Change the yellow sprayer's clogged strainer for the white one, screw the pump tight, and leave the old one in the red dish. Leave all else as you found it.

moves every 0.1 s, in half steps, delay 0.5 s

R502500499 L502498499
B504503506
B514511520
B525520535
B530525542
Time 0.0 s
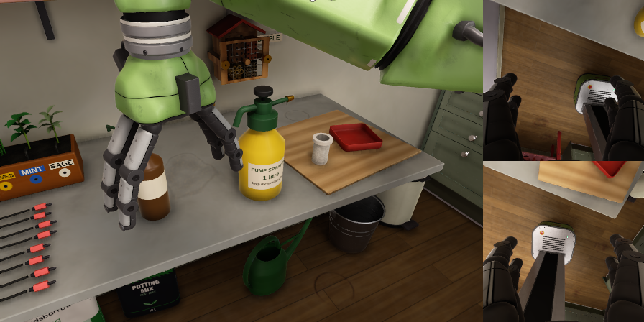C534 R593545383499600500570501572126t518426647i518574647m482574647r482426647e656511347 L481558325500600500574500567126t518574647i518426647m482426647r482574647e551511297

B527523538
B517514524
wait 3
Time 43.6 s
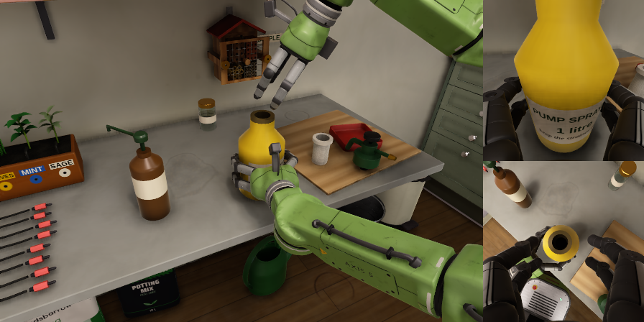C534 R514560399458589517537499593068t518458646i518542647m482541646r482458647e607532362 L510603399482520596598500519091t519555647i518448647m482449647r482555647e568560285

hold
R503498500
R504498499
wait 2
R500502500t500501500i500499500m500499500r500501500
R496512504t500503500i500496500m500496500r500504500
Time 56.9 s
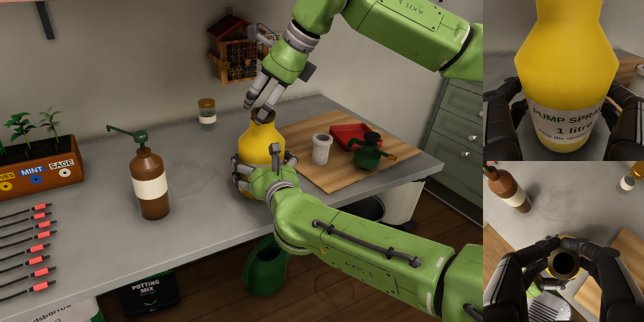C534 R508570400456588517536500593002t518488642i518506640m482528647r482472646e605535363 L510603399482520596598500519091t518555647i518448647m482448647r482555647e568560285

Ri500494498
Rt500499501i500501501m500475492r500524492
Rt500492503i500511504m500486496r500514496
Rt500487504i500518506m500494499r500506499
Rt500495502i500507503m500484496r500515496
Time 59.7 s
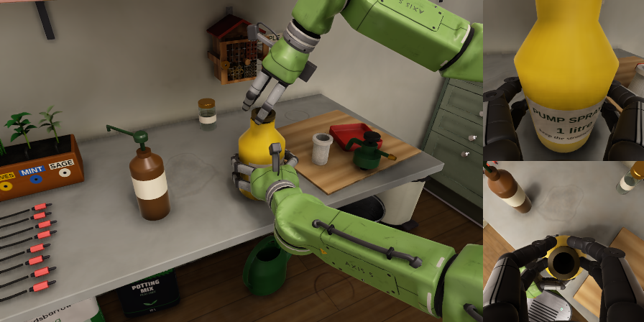C534 R508570400456588517536500593001t518489642i518506640m482528647r482472646e605535363 L510603399482520596598500519091t519555647i518448647m482449647r482555647e568560285

Rt500495501i500507502m500485496r500515496
Rt500507497i500491496m500474492r500525492
Rt500513496i500484493m500471490r500529490
Rt500509497
Ri500495498
Rt500499500i500501501m500475492r500524492
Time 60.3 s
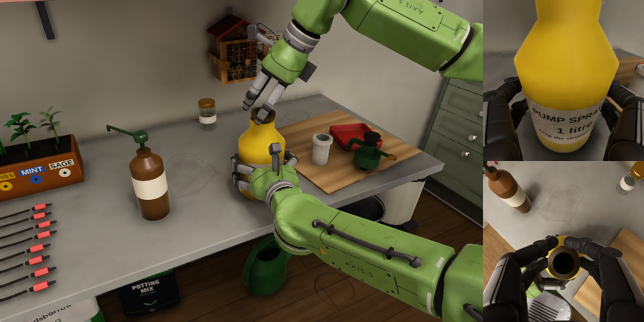C534 R508569400456588517536500593012t518483644i518512643m482529647r482471647e605535363 L510603399482520596598500519091t519555647i518448647m482448647r482555647e568560285

Rt500492503i500510505m500486497r500514497
Rt500487504i500517506m500494499r500506499
Rt500496501i500506502m500483495r500516495
Rt500508497i500491495m500473491r500526491
Rt500512495i500484492m500471489r500529489
Rt500508497i500488495r500528490
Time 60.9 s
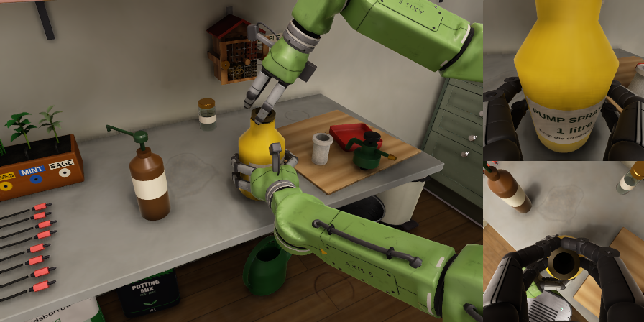C534 R508569400456588517536500593000t518490642i518504639m482528647r482472646e605535363 L510603399482520596598500519091t519555647i518448647m482449647r482555647e568560285

Ri500496499
Rt500497502i500504503m500478494r500521494
Rt500490504i500513506m500489498r500511498
Rt500489504i500515506m500492499r500508499
Rt500499500i500502500m500481494r500518495
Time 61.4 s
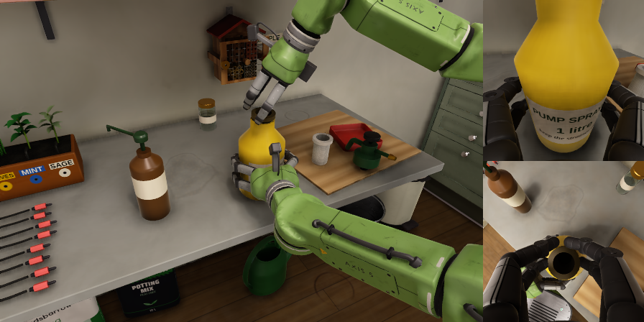C534 R508569400456588517536500593000t518491641i518504639m482528647r482472646e605535363 L510603399482520596598500519091t519555647i518448647m482449647r482555647e568560285

Rt500510495i500487493m500471489r500528490
Rt500512495i500484492r500529489
Rt500507498i500490496r500528490
Rt500502500i500497499r500528490
Rt500497502i500504503m500479494r500521494
Rt500490503i500513505m500489497r500511497
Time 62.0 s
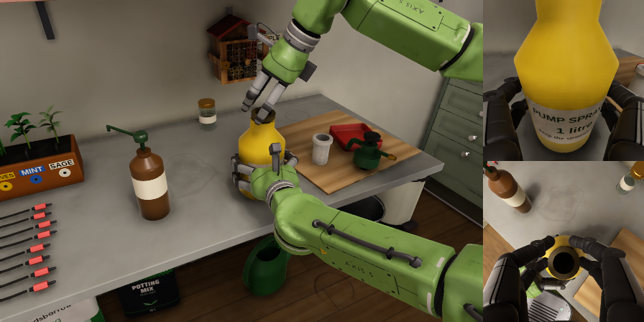C534 R508569400456588517536500593018t518481645i518515644m482529647r482471647e605535363 L510603399482520596598500519091t519555647i518448647m482449647r482555647e568560285

Rt500489503i500515505m500492498r500508498
Rt500498500i500502501m500481495r500518495
Rt500510496i500487494m500471490r500528490
Ri500484493r500529490
Ri500490495
Ri500497499
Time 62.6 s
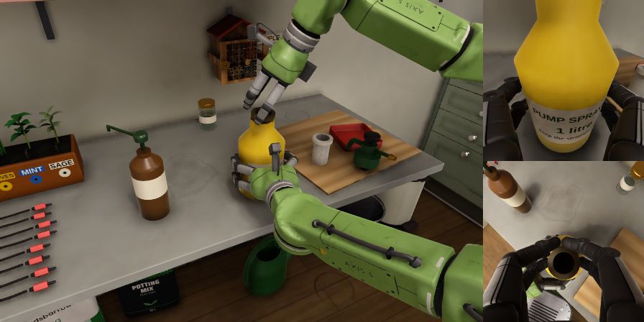C534 R508569400456588517536500593004t518487643i518507642m482528647r482471647e605535363 L510603399482520596598500519091t519555647i518448647m482448647r482554647e568560285

Rt500497501i500504502m500478493r500521493
Rt500490504i500513506m500489498r500511498
R501496499t500487504i500517506m500494499r500506499
R501488499t500497501i500504501m500483495r500516495
R501480499t500509496i500488494m500473491r500526491
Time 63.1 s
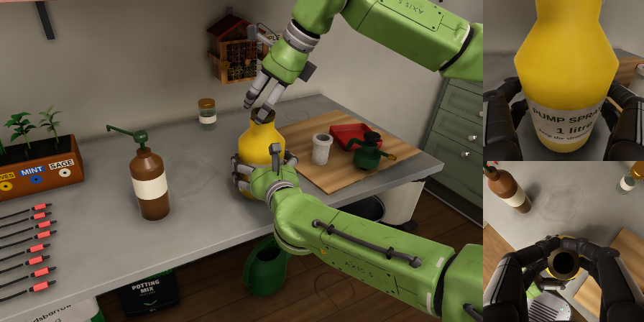C534 R508569400456588517536500593000t518490641i518503639m482528647r482472646e605535363 L510603399482520596598500519091t519555647i518448647m482448647r482555647e568560285

R501474499t500513495i500483492m500471489r500529489
R501468499t500509497i500488495r500528490
R501462499t500503500i500496499r500528490
R501456499t500498501i500503502m500476492r500523493
R503446500t500492503i500512505m500487497r500513497
R503438500t500487504i500517506m500494499r500506499
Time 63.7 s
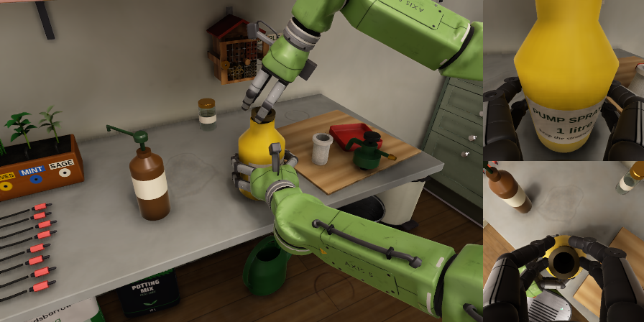C534 R508568400456588517536500593012t518484643i518512643m482529647r482472647e605534363 L510603399482520596598500519091t519555647i518448647m482448647r482554647e568560285

R503442500t500496501i500505502m500483495r500517495
R503460497t500506498i500492497m500478493r500522493
R503486497t500513496i500484494m500480493r500520493
Rt500496503i500505504m500505504r500494504
Rt500497504i500508505m500507506r500493506
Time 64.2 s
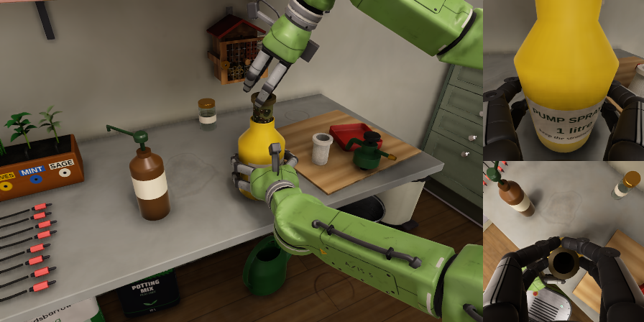C534 R508559400456588517536500593003t518488643i518507641m482528647r482471647e603531364 L510603399482520596598500519091t519555647i518448647m482448647r482554647e568560285

Rt500498501i500502502m500501502r500499502
Rt500506498i500492497m500492497r500508497
R504502499497500494500t500498500i500499499m500499499r500501499
R504504499496500490500t500485502i500516502m500516502r500484502
R504504499496500490500t500478502i500527503m500526503r500475503
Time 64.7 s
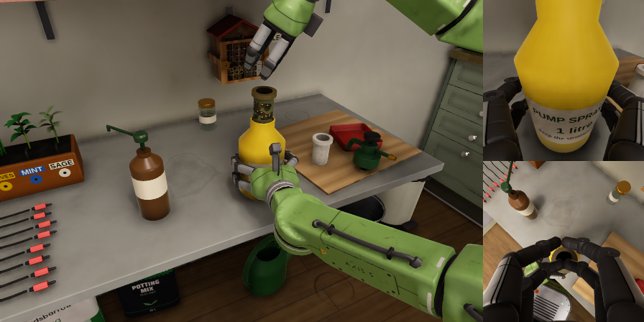C534 R508550400456588517536500593001t518489643i518506642m482508642r482492641e601527364 L511603399482520596598500519091t519555647i518448647m482449647r482555647e568560285

R506506497495500488500t500483501i500523502r500478502
R507506499495500488500
R507506499496500490500
R506506497497500491500r500498500
R504506499497500491500
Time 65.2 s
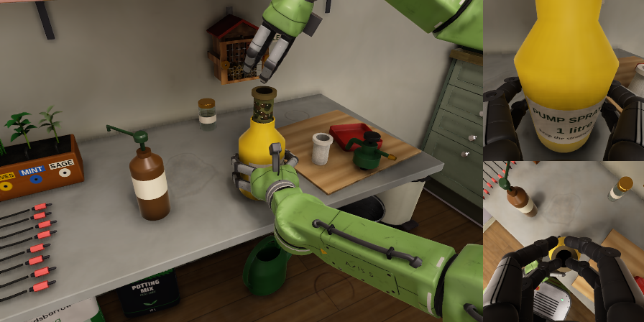C534 R508550400459590516536500593014t518482646i518512644m482513645r482487645e599525365 L511603399482520596598500519091t519555647i518448647m482449647r482555647e568560285

R504508499497500491500
R504508499497500491500
R503508497496500493500
R504510499496500493500
R506518500497500491500
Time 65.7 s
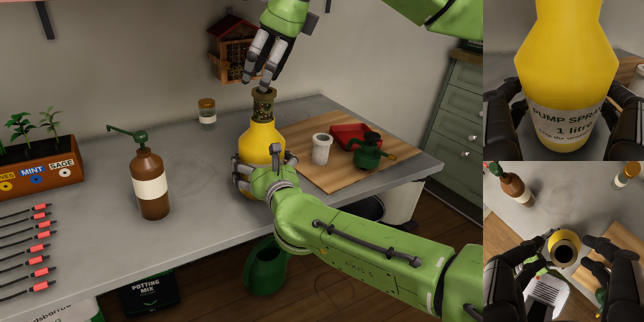C534 R510553400468594512536500593053t518466647i518534646m482534646r482465646e597522366 L510603399482520596598500519091t519555647i518448647m482449647r482555647e568560285

R504526499497500491500
R503528497497500494500
R503526497
R503526500
R503522500500500500500
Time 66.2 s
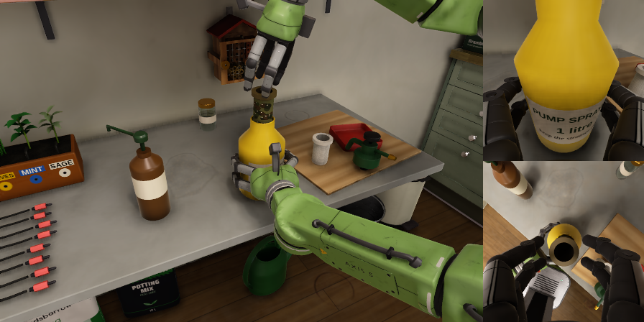C534 R511555399476597509536500593053t518465647i518535646m482534646r482465646e594519367 L510603399482520596598500519091t519555647i518448647m482449647r482555647e568560285

R501512499
hold
hold
Rt500503500i500497500m500497500r500503500
R503498500t500509500i500491500m500491500r500509500
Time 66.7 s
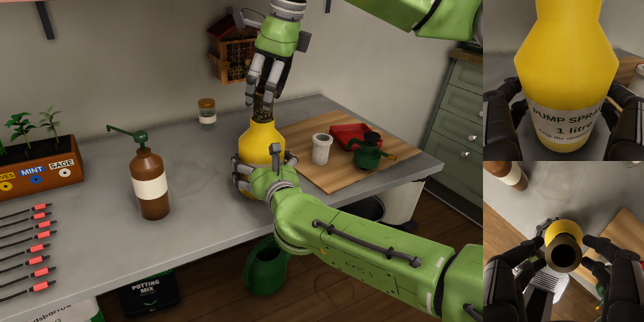C534 R511563399480598507536500593053t518465647i518535646m482534646r482465646e593521368 L510603399482520596598500519091t519555647i518448647m482449647r482555647e568560285

Rt500512500i500488500m500488500r500512500
Rt500512500i500488500m500488500r500512500
Rt500512500i500488500m500488500r500512500
Rt500504499i500495499m500495499r500505499
Rt500509496i500487495m500487495r500513495
Rt500515492i500478489m500477489r500521490
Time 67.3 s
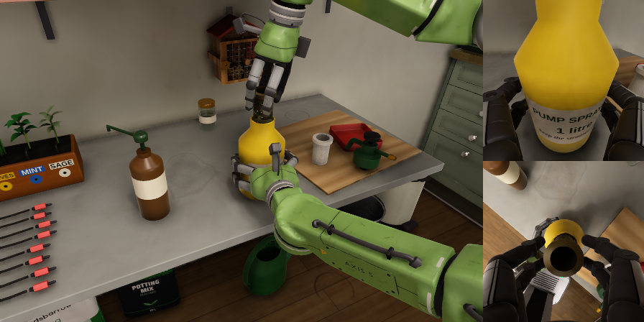C534 R511565399481598507536500593047t518469647i518532647m482532647r482468647e593522368 L510603399482520596598500519091t519555647i518448647m482449647r482555647e568560285

Ri500479491
Rt500513495i500481492
hold
Rt500511496
Lt499467497i501555486m501555486r501440485
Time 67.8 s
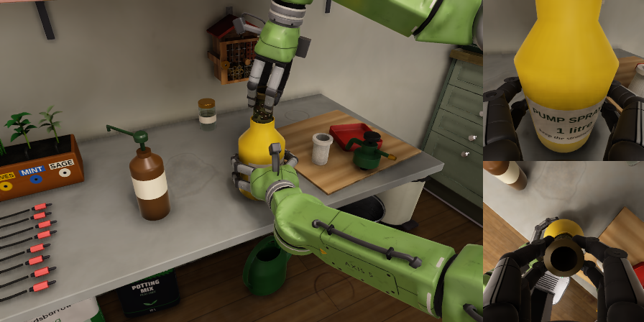C534 R511565399481598507536500593022t518481646i518519646m482520646r482481646e593522368 L510603399482520596598500519091t519555647i518448647m482448647r482555647e568560285

Li501555486m501555486r501440485
Li501555486m501555486r501440485
R501494499 Li501555486m501555486r501440485
Li501555486m501555486r501440485
Li501555486m501555486r501440485
R501494499 Li501555486m501555486r501440485
Rt499511496 Li501555486m501555486r501440485
R501494499t499513495i500479491m500476489r500522491 Li501555486m501555486r501440485
R501488499t499516493i501475488m501472486r501525488 Li501555486m501555486r501440485
R501480499t499518491i501472486m501469484r501528486 Li501555486m501555486r501440485
R501472499i501473486 Li501555486m501555486r501440485
R501466499t499517492i501473487m501470484r501529486 Li501555486m501555486r501440485
R503470500i501474487m501470484r501529485
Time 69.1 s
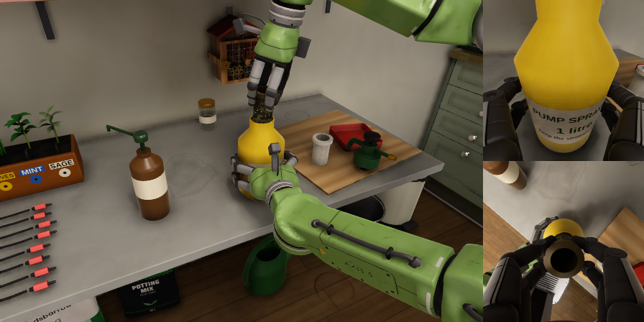C534 R511565399481598507536500593017t519484645i518517645m482518645r482483645e593522367 L510603399482520596598500519091t518555647i518448647m482448647r482554647e568560285

R503478500
R503486500
R501496499t499513494i501478490m501474487r501525488
Rt499509497i501484494m501479491r501519492
Ri501484494m501479491r501519492
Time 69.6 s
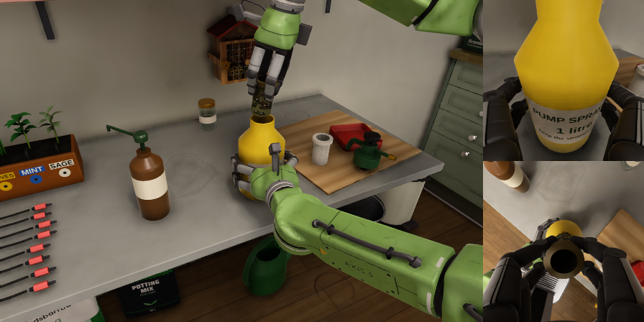C534 R511558399480598507536500593014t519485644i518516644m482517645r482483645e593519368 L510603399482520596598500519091t518555647i518448647m482448647r482554647e568560285

Ri501483494m501479491r501520492
Rt499510496i501483493m501479491r501520492
hold
R503500500i501483493m501479491r501520492
Ri501483493m501479491r501520492
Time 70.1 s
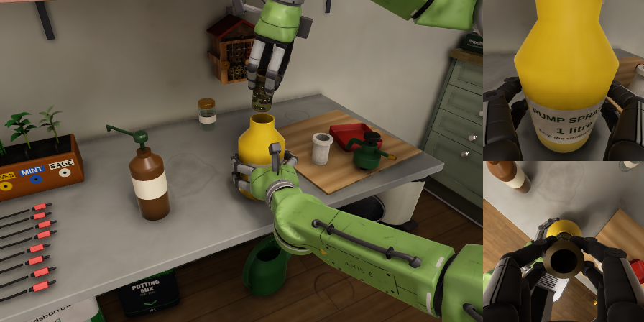C534 R511557399480598507536500593016t519484645i518516644m482518645r482482645e592518368 L510603399482520596598500519091t518555647i518448647m482448647r482554647e568560285

R503500500i501483493m501479491r501520492
Ri501483493m501479490r501520491
Ri501483493m501479490r501520491
R506498500i501483493m501479490r501520491
R517498509500504500500i502483493m502479490r502520491
R533500521499508499500i502483493m502479490r502520491
R555502536500514497500i502483493m502479490r502520491
R575504548500520497500i502483493m502479490r502520491
R584510556499522499500t499511495i502482492m502477489r502522490
R587514558500522500500t498514494i502478490m502474487r502525488
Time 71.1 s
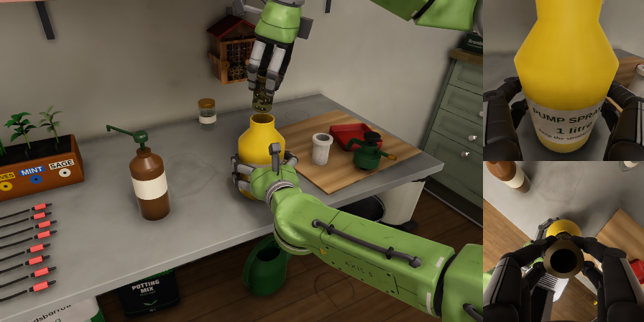C534 R511557399481598507536500593016t519484645i518516645m482518645r482482645e593518368 L510603399482520596598500519091t518555647i518448647m482448647r482554647e568560285

R587520558501522499500t498516493i502475488m502471485r502528486
R586526557501524499500t499517492i502474487m502470483r502529485
R586530557501524499500i502474487m502470483r502529485e548518502
R586532557501522499500i502475488m502470484r502529485
R584532556500522500500t499513495i502479491m502474487r502525488
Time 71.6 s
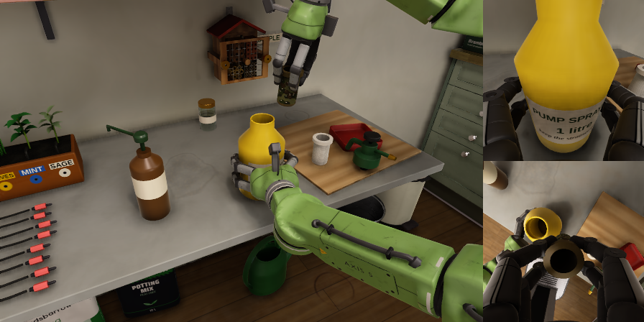C534 R529559412483598510551501586015t519485645i518516645m482518645r482482645e605523370 L510603399482520596598500519091t518555647i518448647m482448647r482554647e568560285

R584534556501522501500t498510496i502482493m502477489r502522490
R584534556503522500500t498509497i502484494m502479491r502520492
R584534556503522500500i502484493m502479490r502520491
R583536554501522499500t499511495i502482492m502477489r502522490
R577544551501520499500t499510496i502484493m502479490r502520491
